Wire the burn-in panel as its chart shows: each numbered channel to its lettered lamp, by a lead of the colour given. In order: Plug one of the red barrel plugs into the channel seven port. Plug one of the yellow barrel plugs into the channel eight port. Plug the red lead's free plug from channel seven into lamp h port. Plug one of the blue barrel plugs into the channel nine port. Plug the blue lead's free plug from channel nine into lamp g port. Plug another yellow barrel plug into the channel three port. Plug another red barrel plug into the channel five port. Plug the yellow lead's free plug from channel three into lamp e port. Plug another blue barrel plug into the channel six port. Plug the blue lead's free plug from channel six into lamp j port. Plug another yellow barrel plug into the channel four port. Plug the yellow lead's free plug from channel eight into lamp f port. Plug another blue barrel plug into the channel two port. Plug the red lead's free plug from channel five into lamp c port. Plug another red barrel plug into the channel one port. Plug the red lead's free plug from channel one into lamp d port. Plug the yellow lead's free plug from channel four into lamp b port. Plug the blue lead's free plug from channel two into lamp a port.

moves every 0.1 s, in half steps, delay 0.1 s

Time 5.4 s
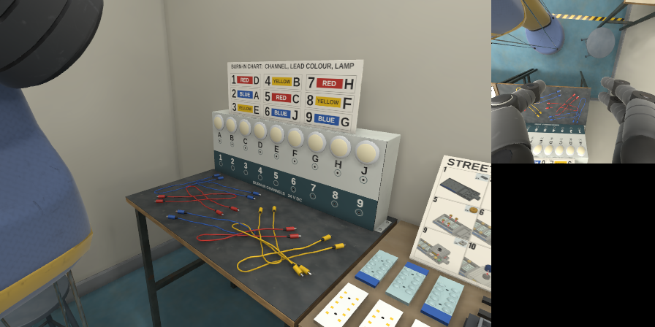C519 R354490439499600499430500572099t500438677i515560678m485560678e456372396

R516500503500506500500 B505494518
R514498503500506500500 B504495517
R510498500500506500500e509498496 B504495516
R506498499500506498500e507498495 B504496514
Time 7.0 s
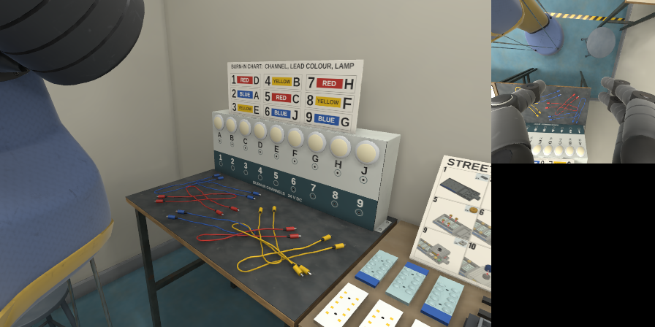C519 R358495441500600499429500571099t500438677i515560678m485560678e462374406

R568570541500496500500e544528528
R575578544500496500500e546532529
R576580542502494500500e547536531
R577580543502492498500e547538533
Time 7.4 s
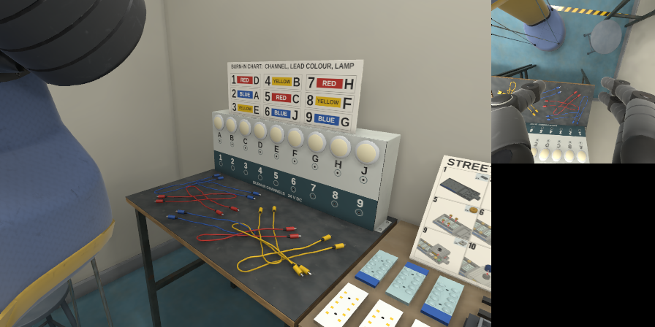C519 R374511451499600499427500568099t500438677i515560678m485560678e472381413

R577580543500492498500e543538532
R575580544500492498500e541540530
R575580544502492500500e542542528
R575580544502492500500
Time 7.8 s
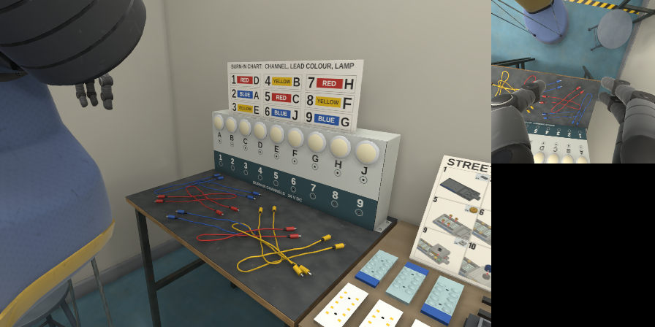C519 R391529461499600499422500563099t500438677i515560678m485560678e481389419

R577580545502494498500
R577580545502494498500e537548529
R575580544502492498500e534546527
R573578546502494498500e534548527
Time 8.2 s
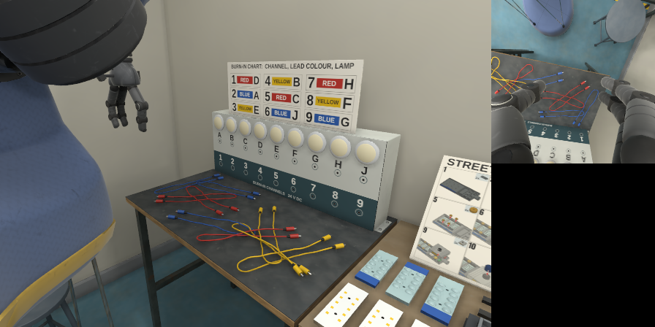C519 R410549472500600499419500558099t500438677i515560678m485560678e490399425

R571574544502496498500e534550525
R559560535502496498500e529542520
R544544526e522532514
R526526515e515520509
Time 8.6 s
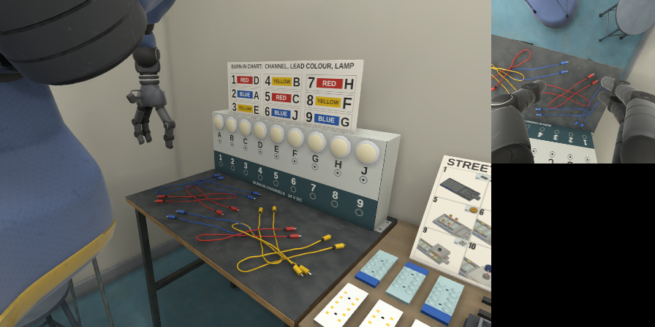C519 R422561479500600499417500556099t500438677i515560678m485560678e496408430

R513512506e509512506
Re504506503
R498498500500500500500
hold
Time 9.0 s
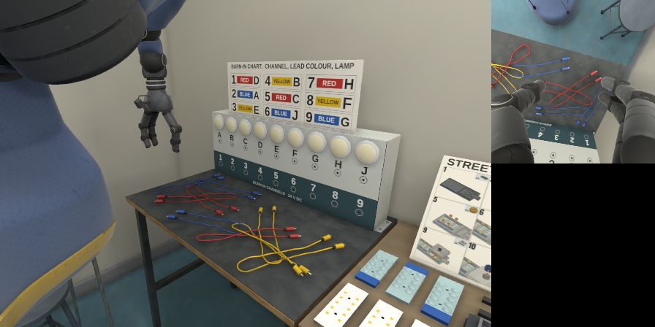C519 R424563480500600500417500557099t500438677i515560678m485560678e497409430

R498498500
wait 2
R496498499
R494498499
hold
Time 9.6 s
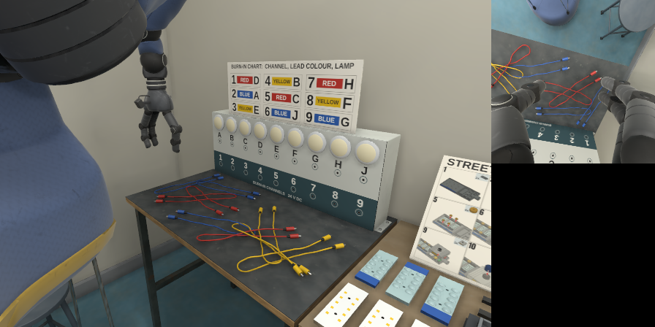C519 R424563481500600500418500557099t500438677i515560678m485560678e497410430

hold
hold
R520508490500504500500t500510500i500492500m500492500
R544522480500508498500t500513500i500488500m500488500e557534498
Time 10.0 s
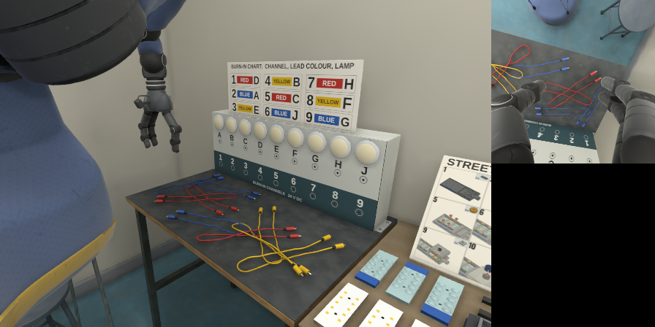C519 R425564480500600500418500558096t500440677i515559678m485559678e498410430

R571536468502514498500i500488500m500488500e587554494
R586546463502518498500i500488493m500488493e590550484
R596550457502524498500t500508491i500488487m500488487e584540477
R598550455503528496500t500511486i500487483m500487483e580534472
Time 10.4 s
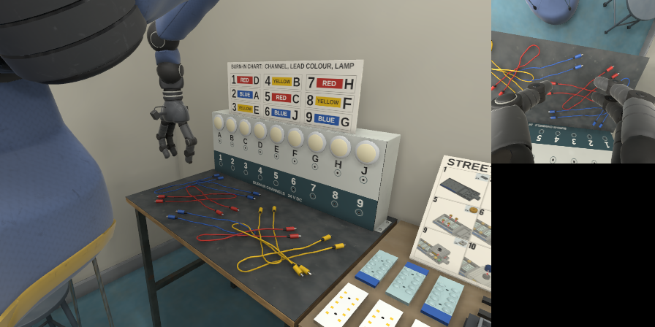C519 R446575472501600501429500570062t500455673i515539669m485539669e517419426

R600552454503532496500t500512483i500489488m500489488e579538470
R600554454503534496500t500511489i500489494m500489494e575540467
R602552456503536494500i500496498m500496498e576540465
R602552456501536494500i500495500m500495500e574542463
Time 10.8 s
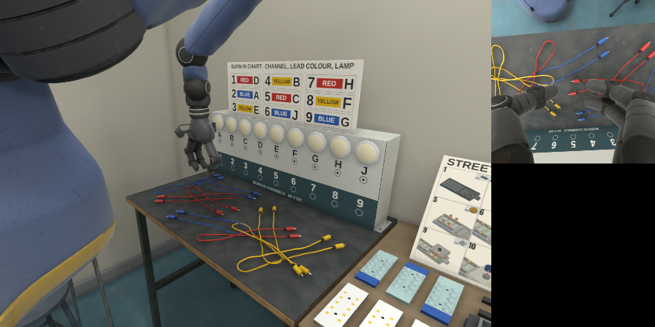C519 R466585464504600503446500584038t500468659i515529660m485529660e534427419

R602552456501536494500t500503500i500497500m500497500e570544460
R602552456503536494500t500496503i500499500m500499500e569542456
R600552455501536494500t500505498i500494498m500494498e567542456
R600552455501534494500t500502499i500499500m500499500e563544455
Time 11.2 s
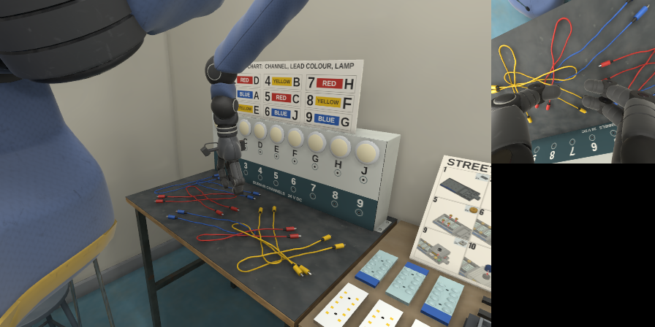C519 R489597454507600502471500596036t500468660i515526660m485526660e549436409

R601552458501532494500t500507497i500496499m500496499e562544450
R601552458501532494500t500502500i500502501m500502501e560546448
R600554455501528496500e559548444
R595552459501524496500e560556440
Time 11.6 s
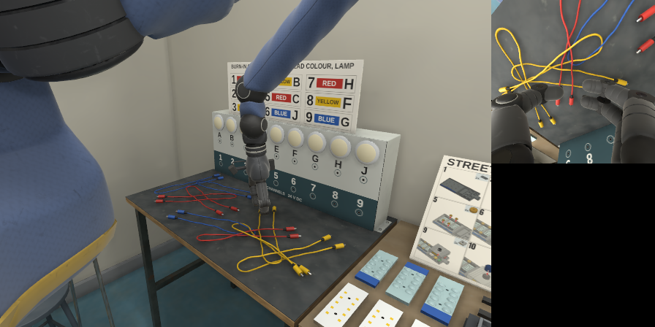C519 R515611444511599500496500600030t500473658i515525660m485525660e562445397

R580544466501518496500e563572434
R558536472500512498500e561582432
R535524484e544566447
R518512491e524544470
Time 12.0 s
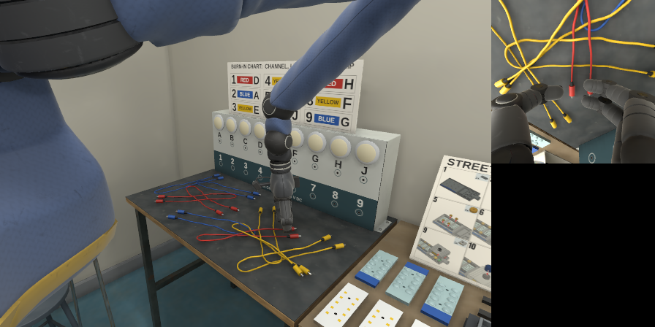C519 R526618440511599499503500600030t500473658i515526660m485526660e574459384

R505502497e511522486
R498498500500500498500e502510498
hold
hold
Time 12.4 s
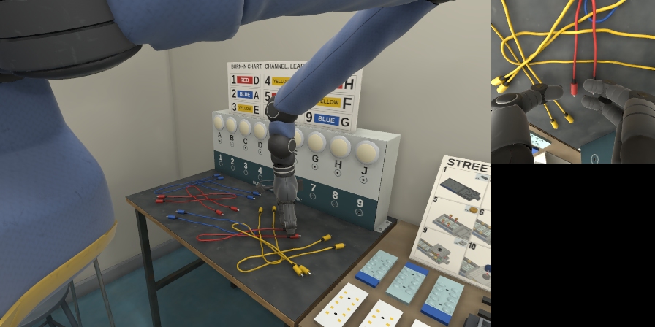C519 R527619439512599499503500600030t500473658i515526660m485526660e575461383

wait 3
R498496500
hold
hold
R494516497500488498500t500503500i500497500m500497500e509532494
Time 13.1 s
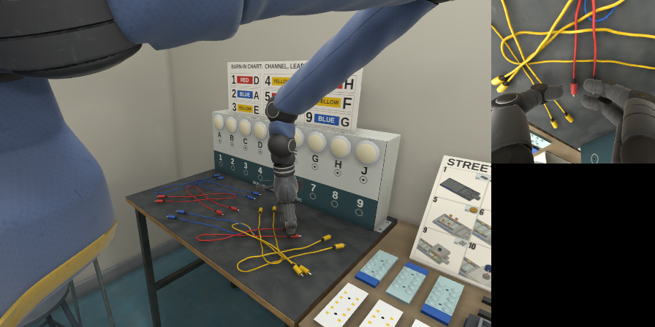C519 R527619439512599499503500600030t500473658i515526660m485526660e575461383

R493534495500478498500t500505500i500495500m500495500e514556488
R495536495500484500500i500495500m500495500e512556490
R497526495t500503500i500495500m500495500e510542490
R497510493t500502500i500497500e511532484
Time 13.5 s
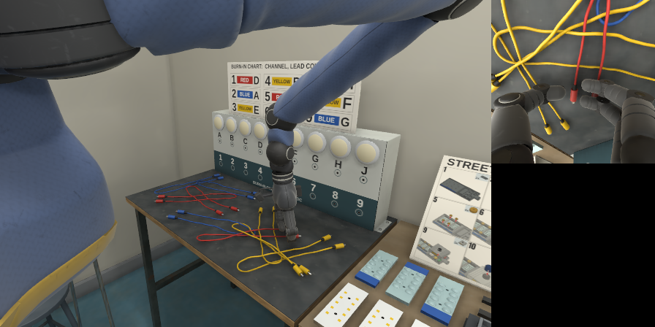C519 R526625439512599501493500600021t500477658i515521660m485521660e577471381

R496502487t500501499i500498499m500498499e515530474
R497500485t500501500i500499500m500499500e516526470
R499502486t500501499i500497499m500497499e513526476
R498502491t500504498i500495498m500495498
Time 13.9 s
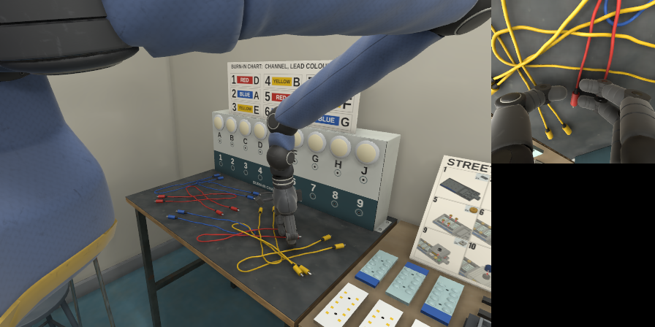C519 R526627436512599501493500600017t500479658i515518660m485518660e580476376

Rt500501500i500501500m500501500
R498498500t500500501i500502501m500502501
hold
hold
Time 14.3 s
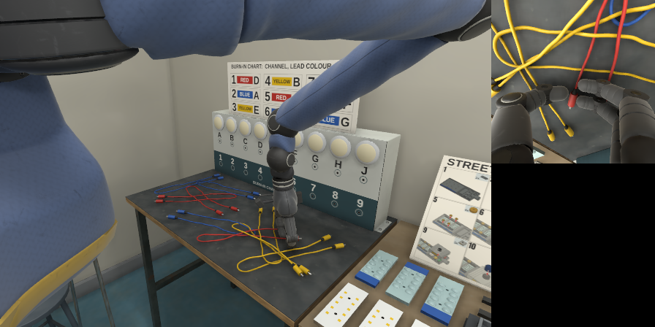C519 R526627436512599501493500600015t500480658i515518660m485518660e580477376

hold
hold
hold
R494498499e503512494
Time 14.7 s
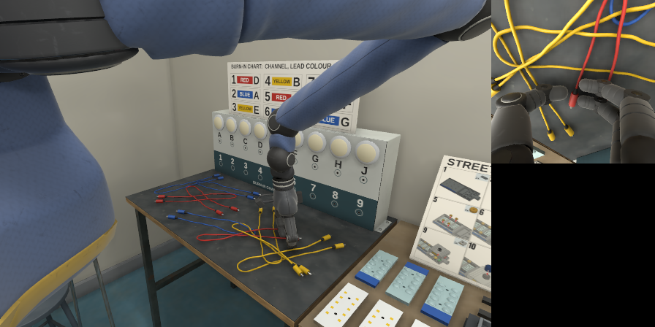C519 R526627436512599501493500600016t500480658i515519660m485519660e580477376

R492498499e506522489
R494502497e506524487
R496506499e506526491
R498504500
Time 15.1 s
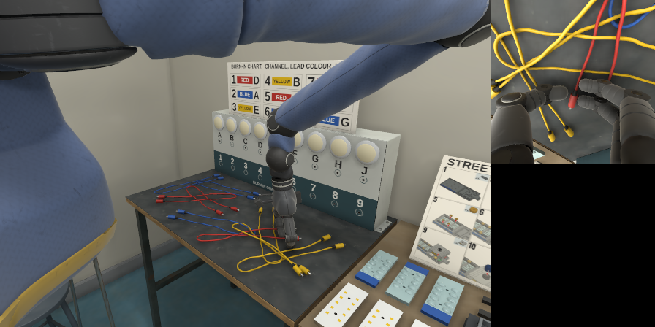C519 R526628436512599501493500600016t500480658i515518659m485519660e581481374

hold
hold
R498504498i500502502e503514494
R498508498t500504500i500498502m500496500e505520493
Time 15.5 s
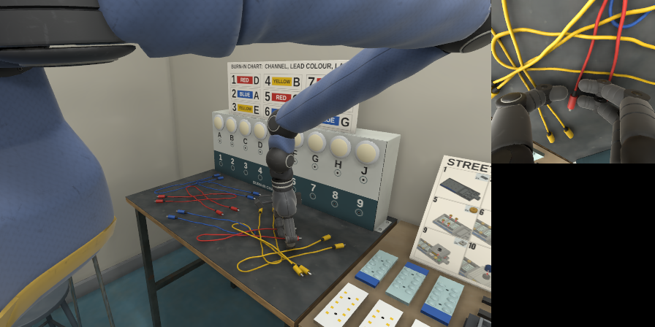C519 R526628436512599501493500600015t500480658i515518659m485518660e581482374

Rt500505500i500497501m500496500e499518496
Ri500497502m500496501
Rt500503501i500497502m500495500
Rt500503501m500495500
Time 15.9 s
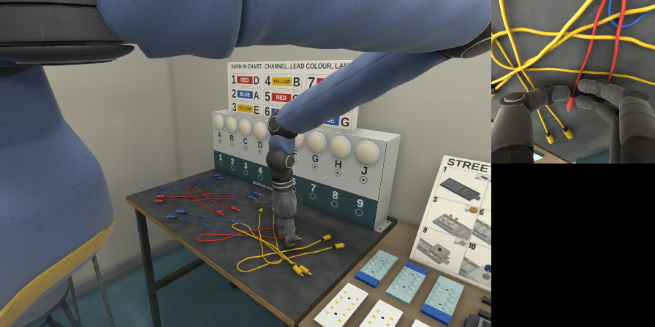C519 R526628437512599501493499600007t500485658i515516658m485514660e582483373

Rt500498501i500497502m500500499
Rt500501499i500500501m500498499
Rt500505497i500497499m500494497
Rt500510495i500494498m500490496
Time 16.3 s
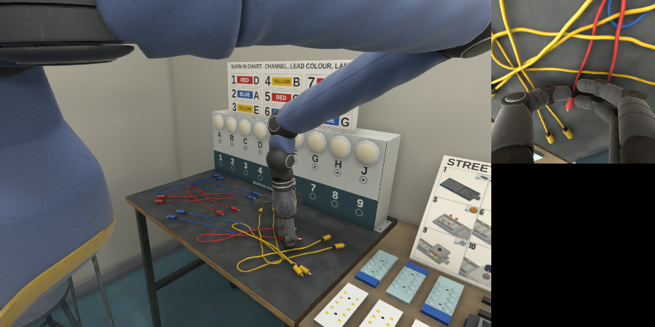C519 R526628437512599501493500600006t500485658i515515658m485513660e582483373

Rt500510494i500492498m500490495
Rt500509495m500490495
R497496495e503512492
R497486495m500489495e505516485
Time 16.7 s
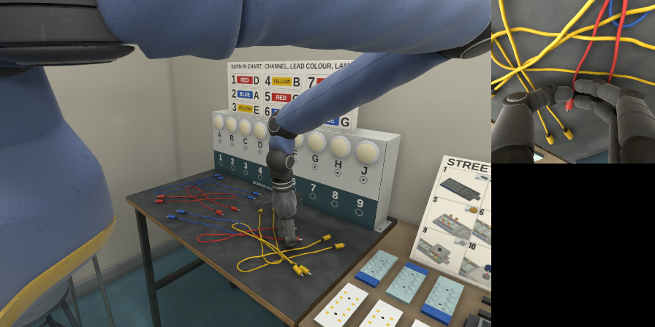C519 R526629436512599501493500600000t500489656i515510656m485512660e582484372

R498476498t500509495i500496499e508514479
R498468500t500506497i500498500m500491497
R496466497t500503499i500501501m500494498
R496468499i500500501m500493498
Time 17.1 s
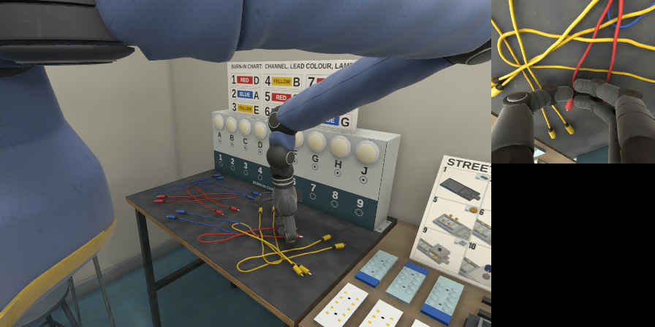C519 R526623436512599501493500600000t500488657i515510658m485512661e583484369

R498482500t500504498
hold
hold
hold
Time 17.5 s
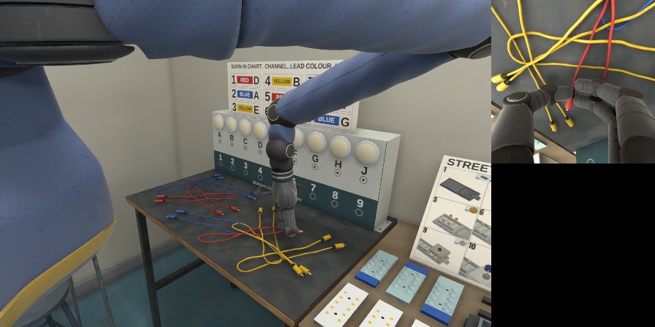C519 R526621436512599501493500600001t500488658i515511659m485512661e583484369

R495472507500492498500
R492442519500482500500
R492414533500468500500t500506497m500492496e498452502
R494402546498454500500
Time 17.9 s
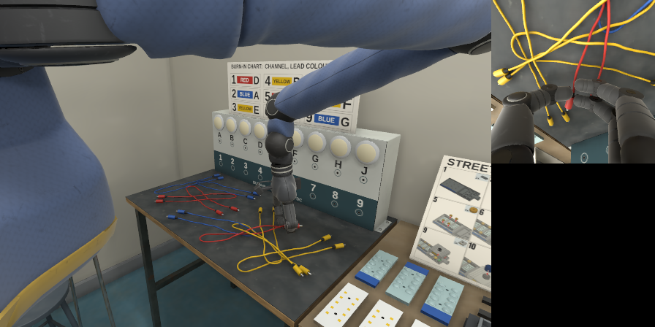C519 R525613439512599502484500599001t500488658i515511659m485512661e583478369

R501414569498442500500i500498498
R515444586496438499500t500507497i500496498m500491496
R530498591496436499500t500508496m500490495e485492536
R542544589498438500500t500509495i500495498m500489495e485514538
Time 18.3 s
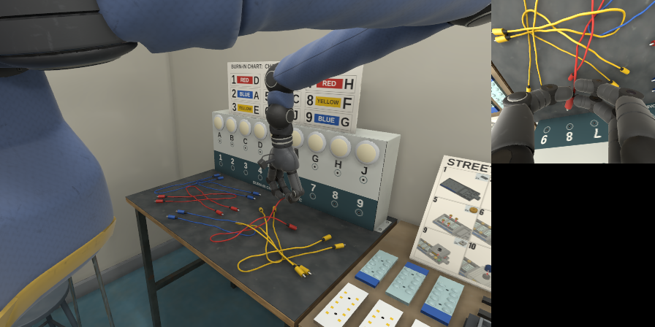C519 R528600457510599505439502579000t500489658i515510658m485512661e580471375

R552566583500446498500t500510494i500495497m500488493e488528532
R557564576502456498500t500511493i500494497m500487493e488534530
R550548562502474498500e489526526
R541534544502490498500m500486493
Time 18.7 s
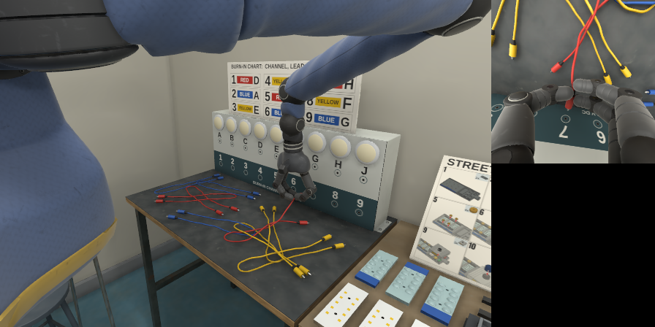C519 R540613474508599507417503556000t500489658i515508658m485512661e577476383

R526520525t500511493
R514506513
Rt500510494i500496498m500487494
R498498500t500507496i500499499m500490495
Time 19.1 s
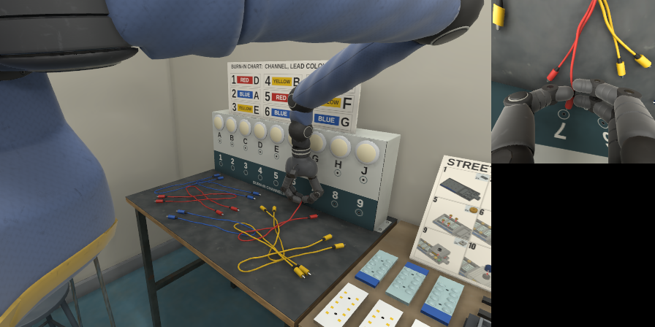C519 R544616478508599508416503555000t500489658i515508658m485511661e576478384

Rt500505497i500500501m500491496
Ri500499500
Rt500504498i500501500m500493497
R504498501502498500500t500503498
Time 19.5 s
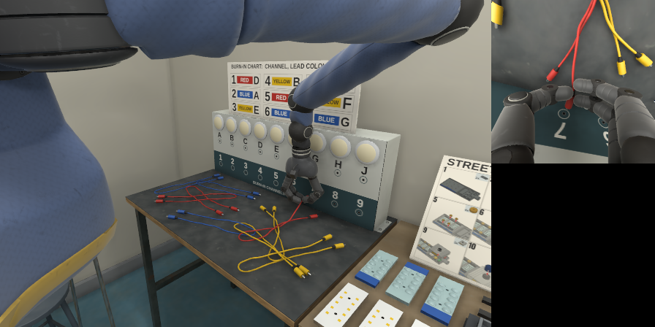C519 R543616478509599508417503555000t500488659i515509659m485511662e576478384

R512502502502496500500
R512502502
R507500505
R505500507
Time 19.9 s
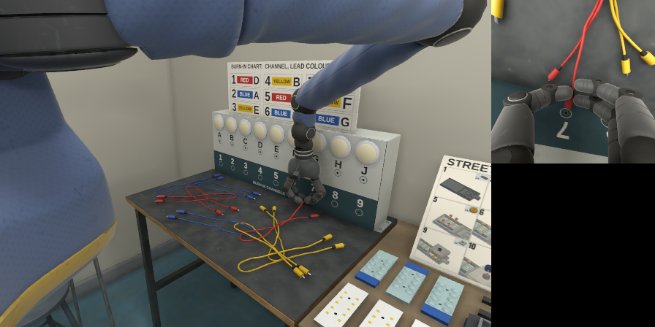C519 R546617479508599509416502554001t500488659i515511659m485511662e577478383

R506500509
R507500507
R503498505
R502496502t500504498i500499500
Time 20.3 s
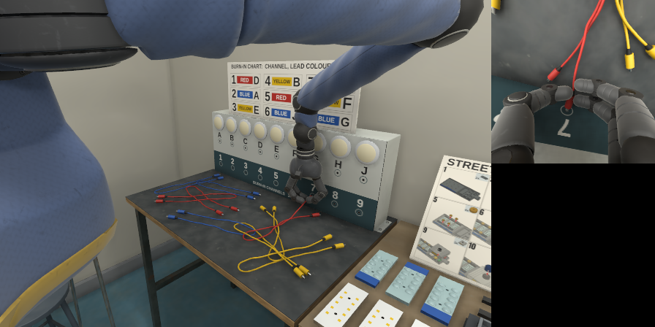C519 R547618481508599509416502553001t500488659i515511659m485511662e576479384

R502494502t500505497
R502492502i500498499m500492496
R502490502t500506497
Ri500497499
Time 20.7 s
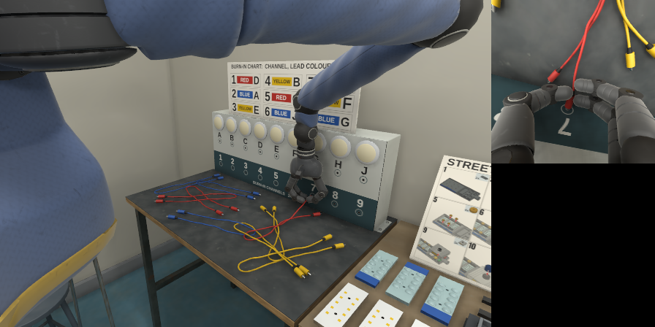C519 R548617481508599509415502553000t500488659i515511659m485511662e576479384

Rt500505497i500499499m500493496
R502494502t500504498i500499500m500493497
hold
hold
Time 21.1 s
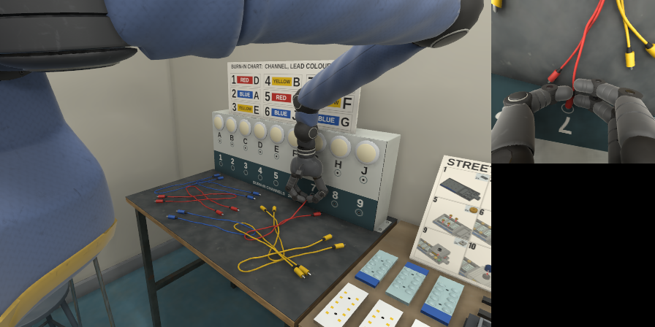C519 R548617481508599509416502553000t500488659i515510659m485511662e576478384

R500494502
R498492500
hold
R500494502
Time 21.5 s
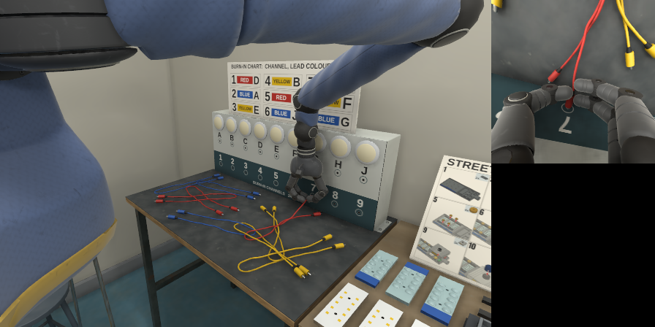C519 R548617481508599509416502553000t500488659i515510659m485511662e576478384

R501494504
R505494507
R508494510
R510494512
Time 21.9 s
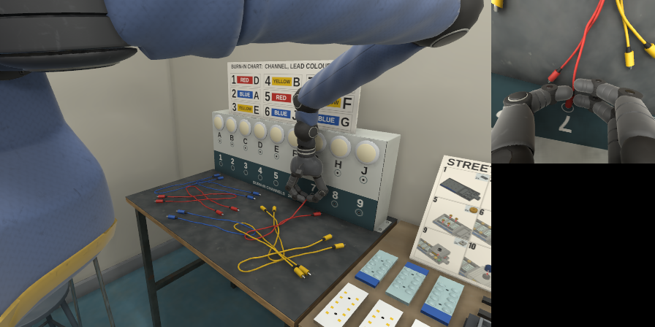C519 R548617481508599509416502553000t500488659i515510659m485511662e576479384

R510494512
hold
R502494502
R496494499
